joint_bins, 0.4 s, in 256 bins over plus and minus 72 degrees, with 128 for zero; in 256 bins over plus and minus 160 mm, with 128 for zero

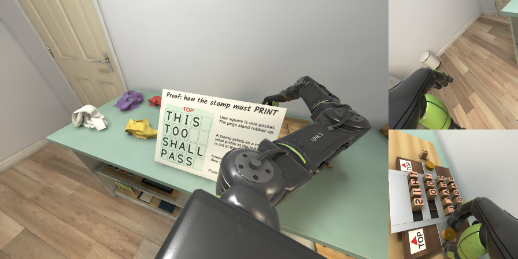R joints 90 126 -89 50 115 -63 -46, 13 -826 56, 0 0 -100, 81 -58 0, 32, tips 14 24 124, 24 70 126, 6 70 126, -10 40 66, -21 39 59. L joints 90 52 -56 100 69 -97 40, 523 268 226, 0 0 -100, -100 0 0, 96, tips 15 12 123, 21 -106 124, 4 -106 125, -13 -107 122, -28 -104 102. Torso joints 307. Base. Head -60 40. Camera 61 -75 466, 38 -66 -65, -87 -50 0

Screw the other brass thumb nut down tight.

126 130 127 133 126 133 138 41 129 134 128 128 119 127 128 120 127 128 128 128 128 128 128 128 128 128 128 128 128 128 255 128 128 128 128 128 128 128 128 128 128 128 128 128 128 128 128 128 128 128 128 128
